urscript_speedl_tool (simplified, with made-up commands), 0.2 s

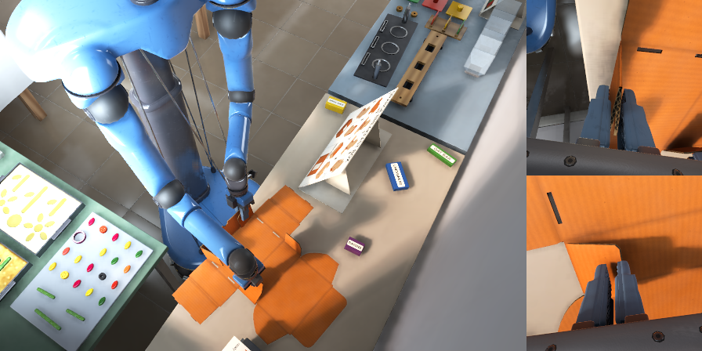R -65 1451 413, 12 99 4, 69 -11 72, 10. L -108 1456 653, 6 95 -29, 71 -25 -66, 14. Base. Camera 1507, -2 87 49, 100 2 0

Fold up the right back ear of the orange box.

right: speedl(in_tool([-0.007, -0.005, -0.139, 0.13, 0.10, -0.02]), a=5)
right: rq_move(140)
left: speedl(in_tool([0.000, 0.000, 0.000, 0.00, 0.00, 0.00]), a=5)
left: rq_move(255)
set_base([0.000, 0.000, 0.00])
